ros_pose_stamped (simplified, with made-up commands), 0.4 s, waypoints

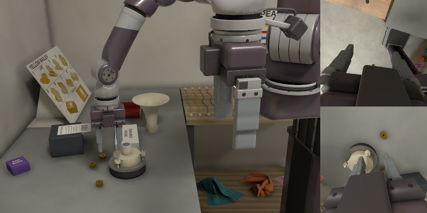R 495 -9 934, 2 1 -100, 99 11 2, 46. L 276 461 1195, -1 0 -100, 0 -100 0, 94. Base. Camera 416 905 1399, -7 -93 -36, -100 9 -3
right_pose: {position: {x: 0.4949, y: -0.0086, z: 0.9337}, orientation: {x: 0.668, y: 0.744, z: 0.010, w: 0.002}}
right_gripper: {position: 0.0456}
left_pose: {position: {x: 0.2763, y: 0.4610, z: 1.1954}, orientation: {x: 1.000, y: 0.000, z: -0.004, w: 0.001}}
left_gripper: {position: 0.0940}
base: {forward: 0.0000, left: 0.0000, turn_left: 0.000}

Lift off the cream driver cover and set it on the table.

right_pose: {position: {x: 0.4502, y: -0.0510, z: 0.9357}, orientation: {x: 0.871, y: 0.492, z: 0.005, w: -0.001}}
left_pose: {position: {x: 0.2765, y: 0.4610, z: 1.1955}, orientation: {x: 1.000, y: 0.000, z: -0.003, w: 0.001}}
base: {forward: 0.0000, left: -0.0001, turn_left: 0.000}
